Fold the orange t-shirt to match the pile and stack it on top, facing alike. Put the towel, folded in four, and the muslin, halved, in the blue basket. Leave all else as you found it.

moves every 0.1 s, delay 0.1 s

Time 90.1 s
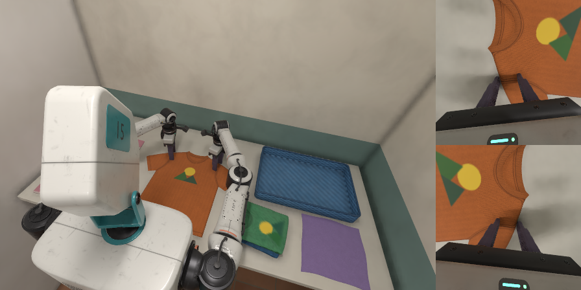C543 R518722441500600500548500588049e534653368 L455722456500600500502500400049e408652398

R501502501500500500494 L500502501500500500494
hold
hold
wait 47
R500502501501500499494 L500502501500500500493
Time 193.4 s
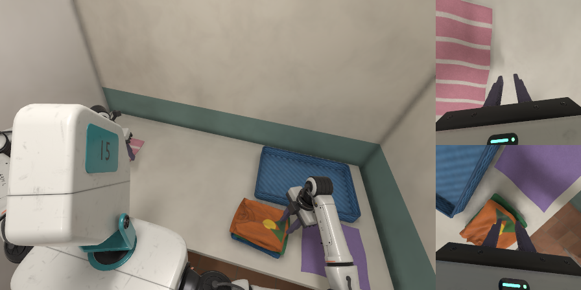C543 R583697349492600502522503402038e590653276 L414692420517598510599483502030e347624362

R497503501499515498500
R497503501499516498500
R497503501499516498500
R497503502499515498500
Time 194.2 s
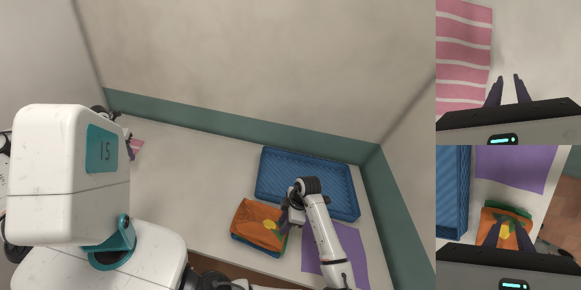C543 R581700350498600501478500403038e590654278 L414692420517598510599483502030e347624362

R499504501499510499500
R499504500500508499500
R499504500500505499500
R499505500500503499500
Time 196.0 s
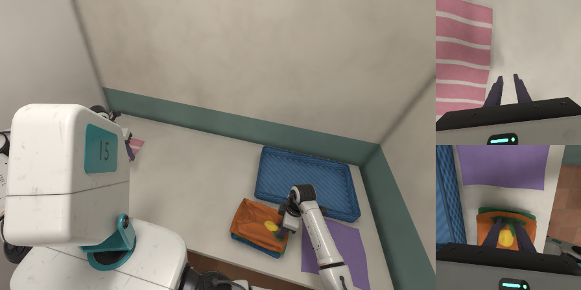C543 R582710349500600501465501406038e590654275 L414692420517598510599483502030e347624362

R496488502499499500500
R493480504500498500500
R490476505500498500500
R490474504500498500500
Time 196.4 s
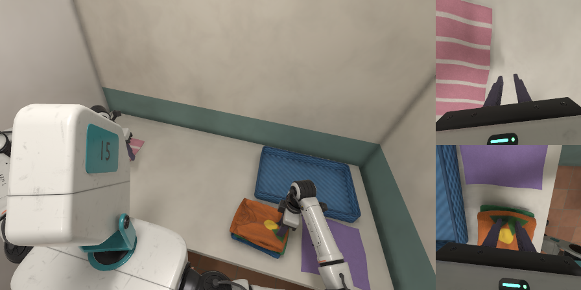C543 R580703350500600500466500406038e590654279 L414692420517598510599483502030e347624362

R491474504500498500500e501496513
R491476504e500496514
R493481503500499500500e500497512
R495487502500499500500e500497508
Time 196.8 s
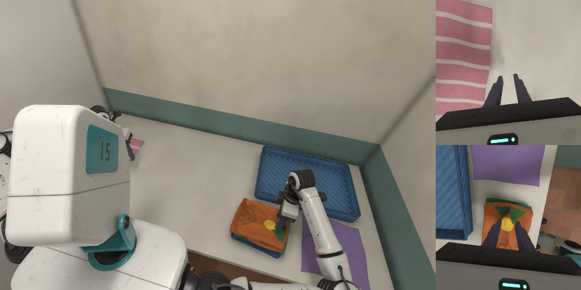C543 R576692352500600500469500405038e590653284 L414692420517598510599483502030e347624362

R497493501
hold
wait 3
R500501501
hold
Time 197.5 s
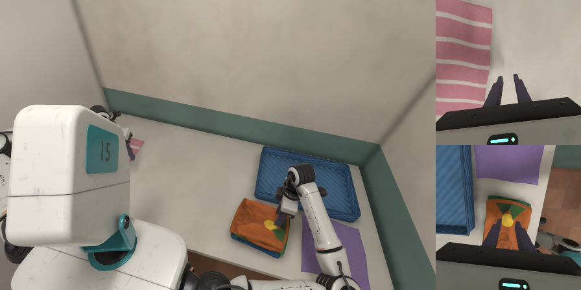C543 R575690352500600500469500405038e590653285 L414692420517598510599483502030e347624362

hold
hold
R497500502500497500500 L501500501500499500500
R494500504500494500503 L503500502500498501503
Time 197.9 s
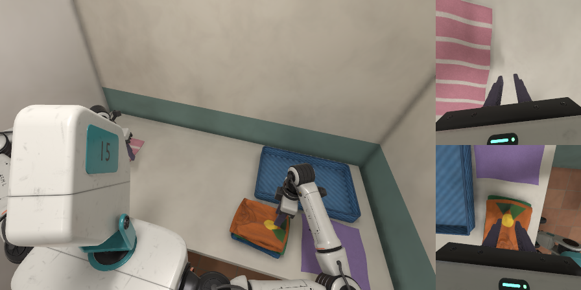C543 R574690353500600500471500404038e590653286 L414692420517598510599483503030e347624362

R492501506500493500500 L504501503500498501500
R491501507500492501500 L504501503500498501504
R489501507501491501500 L504501504500497501500
R489501507501490500504 L505501504501497501506
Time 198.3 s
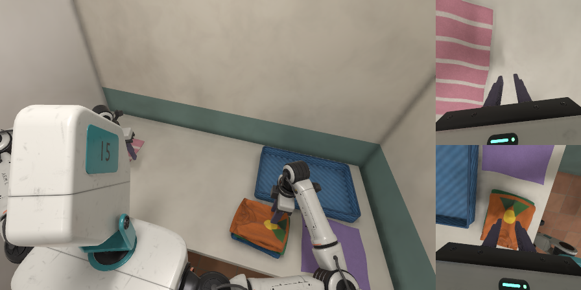C543 R570690355499600501483501401041e590653289 L416693421515598511599485506034e350623364

R488501508501489500500e499499509 L505501504501497501500
R486501509501488501500e499496509 L506501504500497502500
R485502510501487501500e499495510 L506501505500496502500
R485502511501486501503 L507501505501496502503
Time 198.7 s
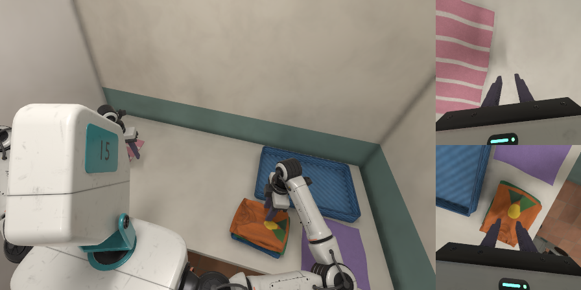C543 R565691358499600501499501400042e589653292 L418693423512599512599487510036e353622366

R484501511501485500500 L507501506501496501500
R483501512501485500500e498496512 L508501506501496501500e506499503
R482502512502485501500e498495511 L508501506501496502500e512496505
R481501512502484501500 L508501506500495502500
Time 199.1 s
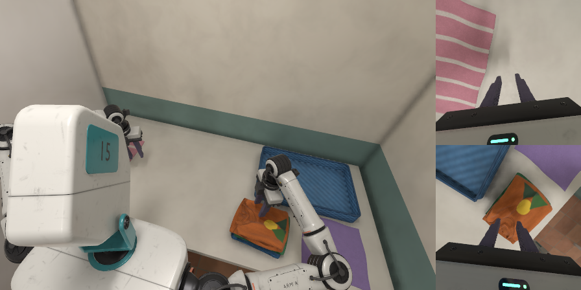C543 R558691363498600503521503402045e588652297 L421694426509599514598489516039e357621368

R481502512501483500500 L509500506501495502500
R480502514502482500503 L508501507501495502504
R480502514502482501500 L508501507501495502500
R480502514502482501504e495494514 L509502506501495502505e509499503
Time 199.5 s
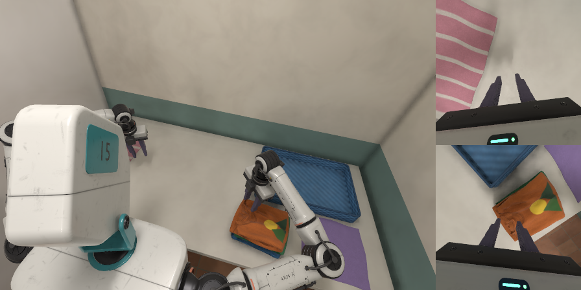C543 R548692369496600504549506413045e586652306 L425694429504599515597492525039e365619372

R480502514502482500500e495492514 L509502506501495502500e515497505
R479501514502482500504 L509501507501495502500
R478502514502481500500 L510501508502495502500
R478502514503481500500 L509502507502495502503
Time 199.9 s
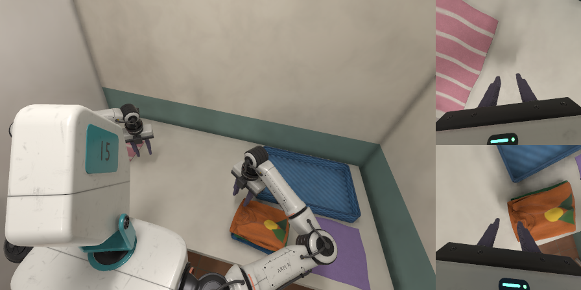C543 R538693375495600506572508431050e582650313 L429695432500599517595495532044e372618374

R479502515503481500500 L509501507501495502500
R479502515502481500500 L509501507501495502500
R478502515502481500503 L510501508502494502500
R478502514503481500500 L509501508502494502503
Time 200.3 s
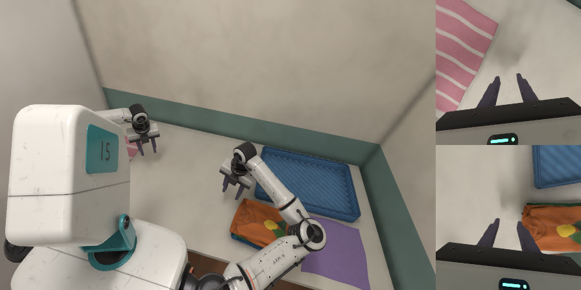C543 R528694382493600507589509455053e578651321 L433695435495598518592497540047e379618376

R479502514503482499500 L509501507502495502500
R479502514503482499500 L510501507502495501500
R479502514503482499500 L509501507502495501500
R479502514503482500503 L509501507502495502503
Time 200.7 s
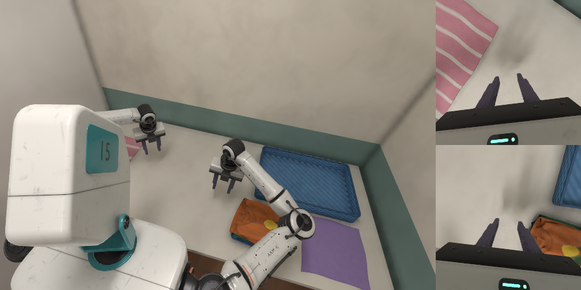C543 R519695387492599509598509482053e573651329 L437696439491598520588499547050e386618378

R480502514503482500500 L509502506502495502500
R481502513503483499500 L509501506502496502500
R480501513503483499500 L508501507502496501500
R480501513503483499500 L508501507502495501503
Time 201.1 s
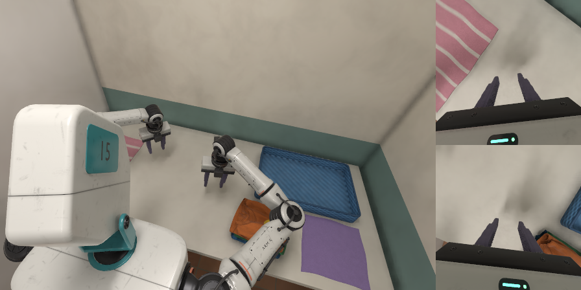C543 R510696393490599511599509510056e567651335 L441696442487597522585500553053e393619379

R482501513503484499500 L508501506502495502500
R483501512502485499503 L508501506502496502500
R483501511502486499500 L507501505502497501500
R483502511503486499504 L506501505502497501503
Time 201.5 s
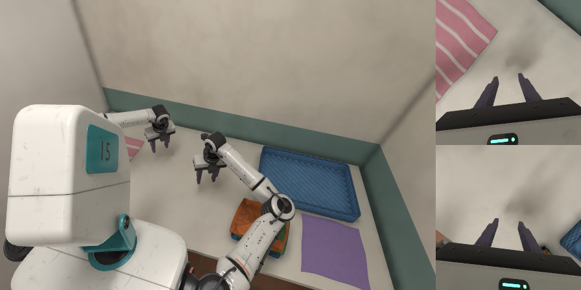C543 R502696398489599511594506533056e561651340 L444697444483596523581500559056e400621380

R485502510503487499500 L507501505501496501500
R486501509502488499505 L507501505501496501500
R487501509502488499500 L506501505502497501500
R488501509502489500500 L505500504502497501503
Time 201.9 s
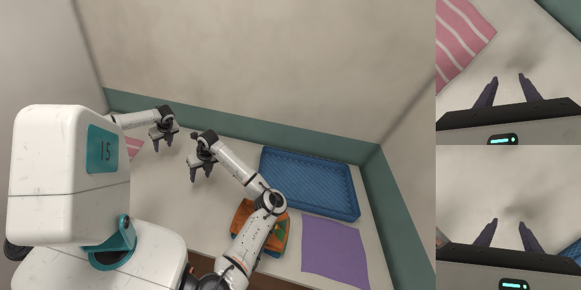C543 R496697402489599512587504549061e557651343 L447697446480595524578500563059e405623380

R489501508502491500500 L505500503501498501500
R490501507502492499503 L504501504501498501500
R490500505502492499500 L504501503501498500500
R492500505502493500500 L504500503501498500503
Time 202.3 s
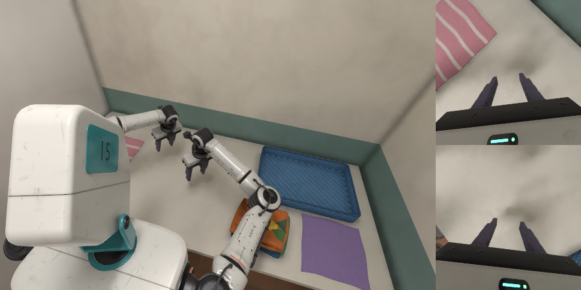C543 R490697405488598514578501562064e552651346 L449697448478594525575500566062e410625380

R494501504501495500500 L503500502
R496501503501496500500 L502501502501499501500
R498500502
hold
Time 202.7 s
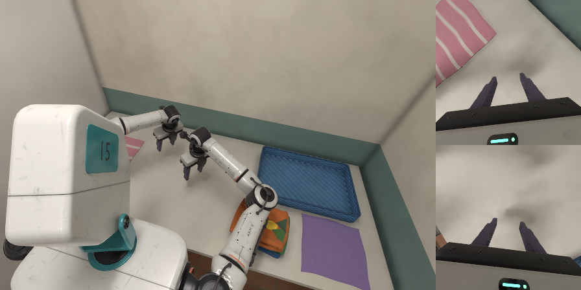C543 R488697406487598514574500567064e550651347 L450698449477594525574500567065e412626380

hold
B499500503
R500500500 B497500513
B493500526
R498500500 B489500539
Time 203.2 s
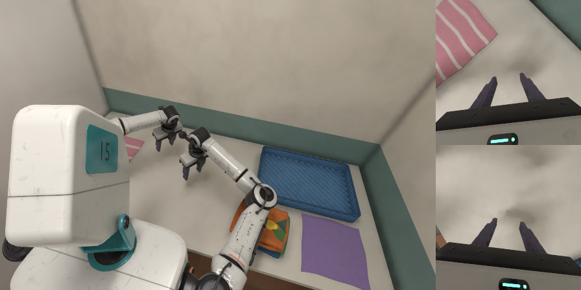C543 R485697407486598514573500569064e547651350 L445698448476594525572500569065e408626377

R498500500500500499500 L498499499 B485499551
B483499561
B481499567
L499500500 B480499571
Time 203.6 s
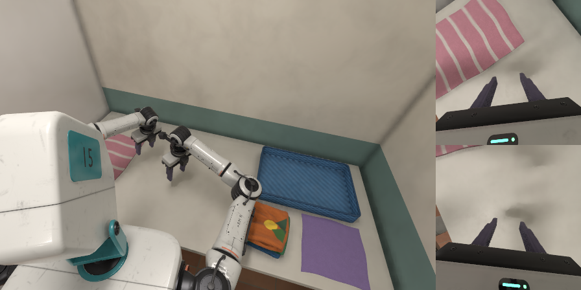C543 R462697404485598512560500580064e532651359 L416697438472594521560500580065e390625360

B479498573
R499499500 B479498573
B480499569
R500500500 B483499563
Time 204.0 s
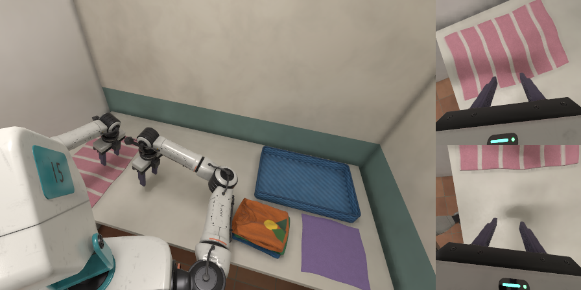C543 R434697394483598508541500591064e511651365 L381697417469594514541500591065e373625335

B485499554
L501500501 B488499543
R501500500 B491500531
L501501501 B495500518
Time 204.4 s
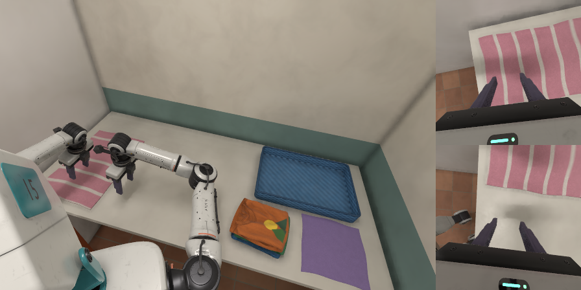C543 R416697384482598505526500596064e499651367 L360697399467594509526500596065e365625319

R501500501 L502501501 B501500506
R502500501 B512500500
B527500499
B541500499
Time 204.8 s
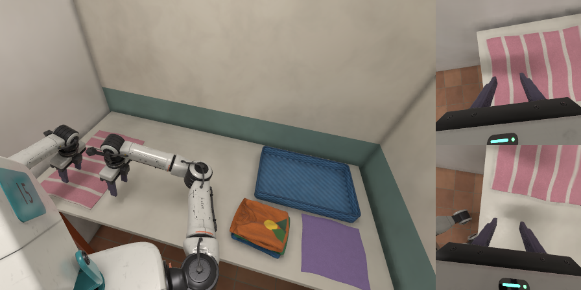C543 R413697385481598505525499597064e496651373 L357697399467594509524500597065e363625323

B550500499
B555500500
B555500500
B550500499
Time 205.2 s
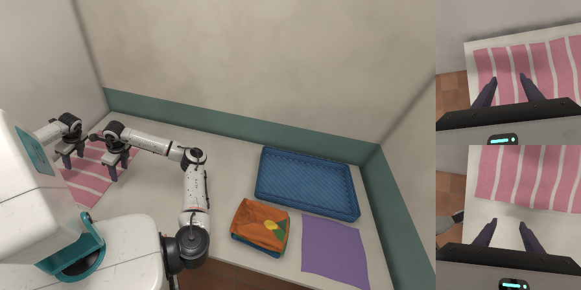C543 R406697407482598505525500597064e489651395 L350697421467594508525500597065e356626345

B541500499
B528500500
B512500500
hold
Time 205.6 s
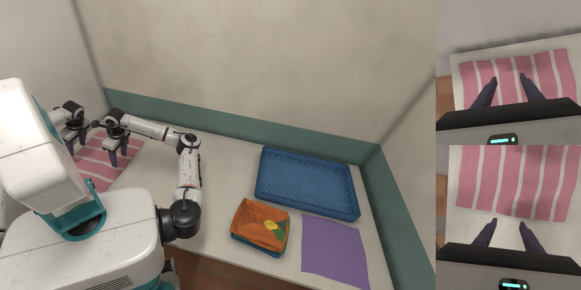C543 R400698423482598505525500597064e484651407 L344698436467594508525501597065e351626358

hold
hold
hold
hold
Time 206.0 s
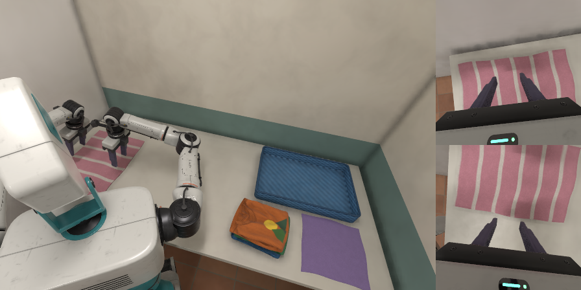C543 R400697422482598505525500597064e484651406 L345697436467594508525500597065e351626357

hold
R498503501 L497503501
R495506503 L494506503
R493509504 L491509505500500501500
R491511504 L490511506
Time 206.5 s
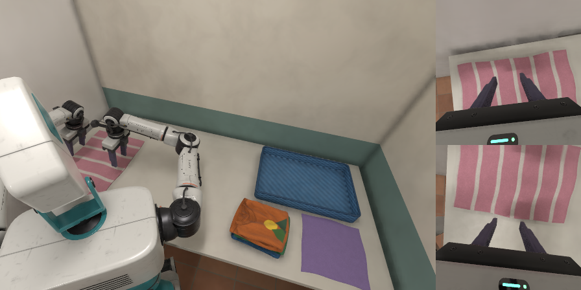C543 R399699423482598505525500597064e483652406 L343699437467594508525500597065e351628358

R490513504500499501500 L489513506501500501500
R490514505 L487514507501499501500e498516504
R490514506 L486514507e499518504
R490515505 L487515506500500501500
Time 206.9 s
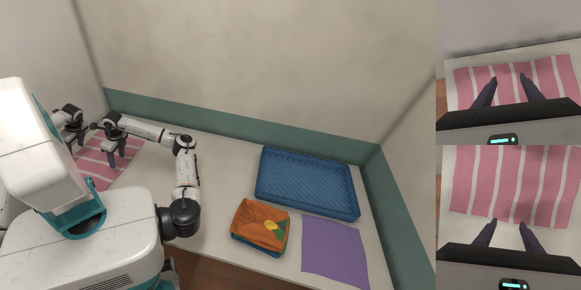C543 R395705425481598505524500597064e479654406 L338705439465593508524500597065e351634360

R490515504501500501500 L489514506
R491514504 L491514506501500501500
R494512504 L493513504
R496512502 L494512502
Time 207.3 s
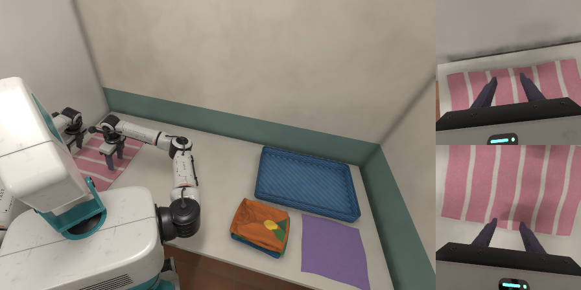C543 R391711426480598505524500597064e476657405 L333711442464593509524500597065e352640361

R498512501 L497511502
R498511500 L499510501
R499510500 L499510500
R500510500 L499510500
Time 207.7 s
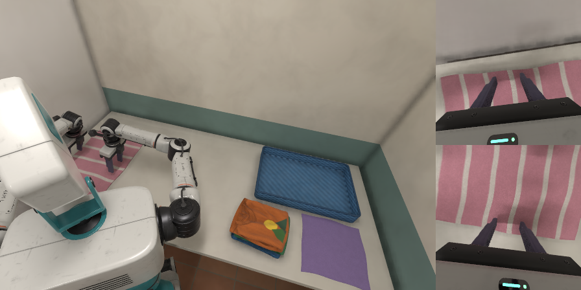C543 R390716427480598505524499597064e475659405 L332716442464593509524500597065e353643362

R500510501 L499509501
R499509501 L500508501
R499507500 L500507500
R500505500 L500504500
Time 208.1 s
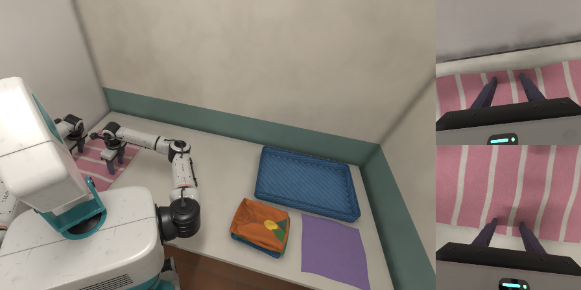C543 R389720427480598505524500597064e475661404 L331720442464593509524500597065e353645362

L500502500
hold
hold
R500502500499500500495 L500502500500500500494
hold
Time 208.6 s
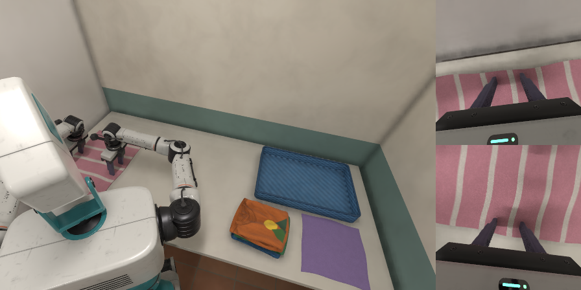C543 R389721427480598505524500597064e475661404 L331720442464593509524500597065e353645362

hold
hold
hold
hold
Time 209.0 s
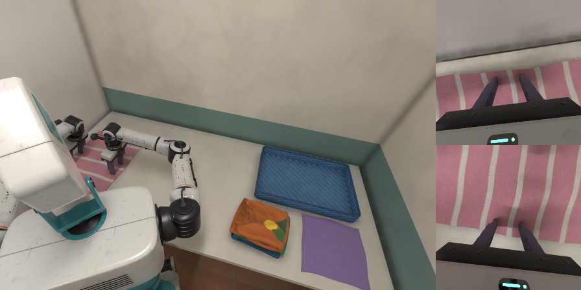C543 R389721427480598505524500597059e475661404 L331720442464593509524500597059e353645362

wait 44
R501502499500500500494 L500502500500500500493
hold
R500502500500500500494
L500502500499500500504
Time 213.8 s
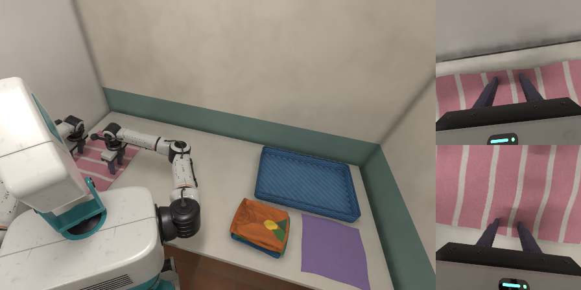C543 R389721427480598505524500597053e476661405 L331720442464593509524499597059e353645362

hold
L500502500500500500500
hold
R501502500500500500494 L500502500500500500494
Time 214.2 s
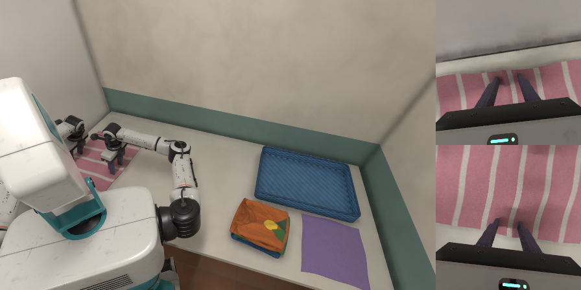C543 R389721427480598505524500597053e475661405 L331720442463593509524500597053e353645362

hold
L500502500500500500494
hold
hold
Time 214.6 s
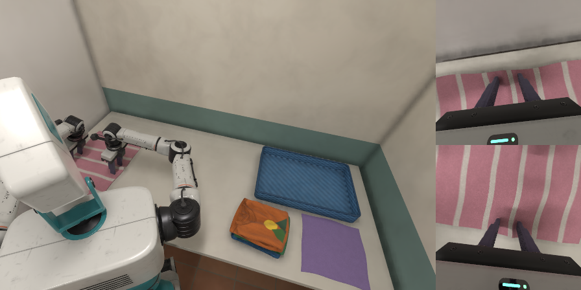C543 R389721427479598505524500597047e476662405 L331720442463593509524500597047e353645362

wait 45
R501502500500500499493 L499502500499500500493
hold
hold
R501502500499500500504 L499502500500500500504
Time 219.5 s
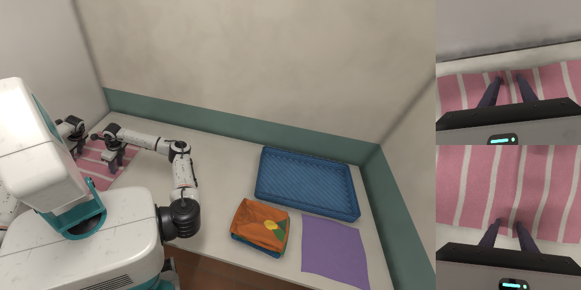C543 R389721427480598506524500597047e476661405 L331720442463593509524500597047e354645362

hold
hold
R501502500500500499494 L499502500500500500494
hold
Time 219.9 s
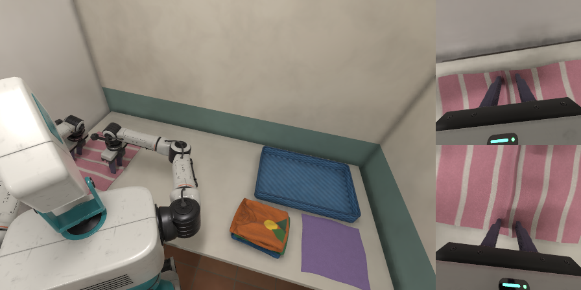C543 R389721427479598505524500597041e476661405 L331720442463593509524500597041e354645362

R501502500500500500493
R501502500500500500504
hold
hold
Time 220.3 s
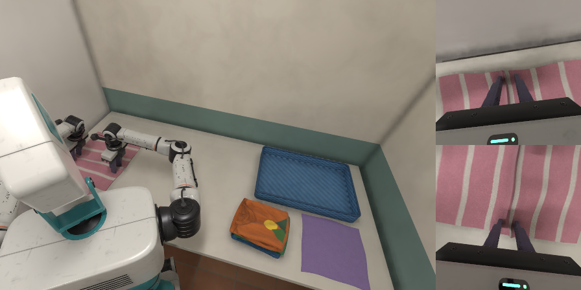C543 R389721427479598505524500597034e476662405 L331720442463593509524500597034e354645362

R501503500500500499494 L499502500500499500494
hold
hold
hold
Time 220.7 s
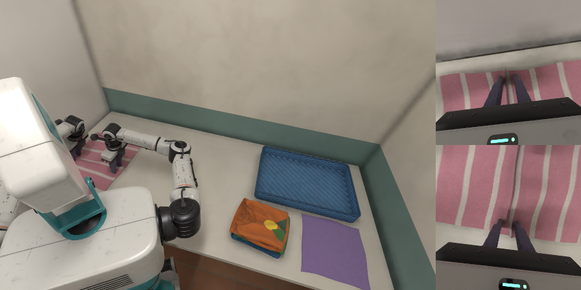C543 R389721427480598506524499597032e476661405 L331720442463593509523500597029e354645362

hold
hold
R501502500499500500494 L499502500500500500494
hold
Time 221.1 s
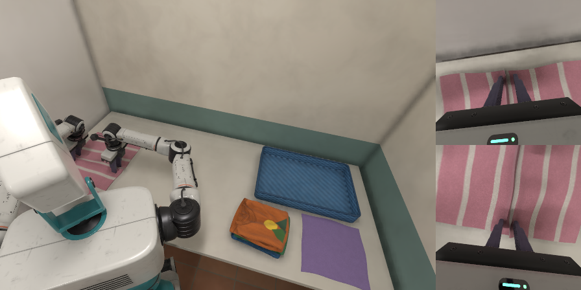C543 R389721427479598505523500597023e476661405 L331720442463593509524500597029e354645362

hold
hold
hold
hold
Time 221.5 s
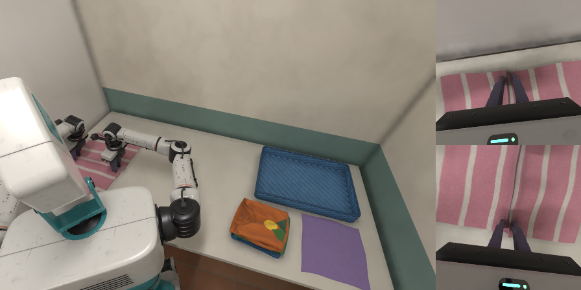C543 R389721427479598505523500597023e476662405 L331720442463593509524500597023e354645362

R501503500500500499494 L499502500500500500493
hold
hold
hold
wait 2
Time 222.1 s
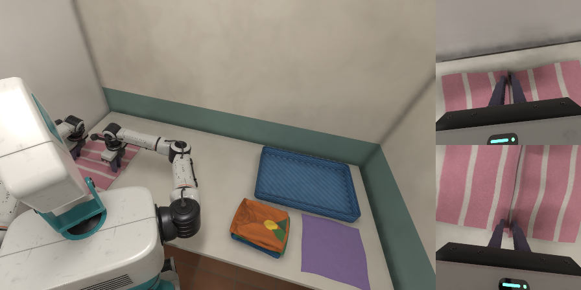C543 R389721427479598505523500597023e476661405 L331720442463593509524500597017e353645362

hold
hold
R501503500500500500491 L499502500499500500492
R501503500500500500491 L498502500499500500492
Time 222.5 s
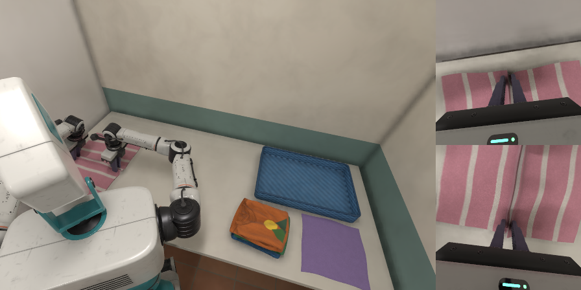C543 R389721426479598505523500597010e476661405 L331720442463593509524500597016e354645362

R502503501499501499495 L498502500500500500492
R502503500499501499495
R502503500500500499500
hold
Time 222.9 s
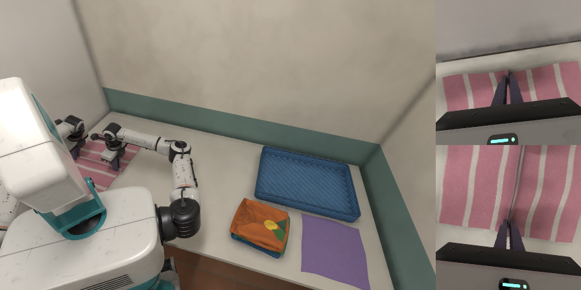C543 R389720427479598505524500597007e476662405 L331720442464593509524500597009e354645362

hold
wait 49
R502498500 L499497500500500500500
R503493501 L500492500
R503487501 L500487500501500499495
